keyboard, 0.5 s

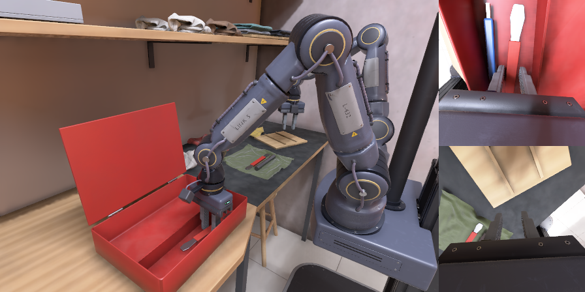R 342 355 1139, 0 100 0, 99 0 10, 34. L -14 455 535, 0 100 0, -74 0 67, 27. Base. Camera 471, 1 38 93, 100 -2 0

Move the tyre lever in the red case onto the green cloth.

L> x11
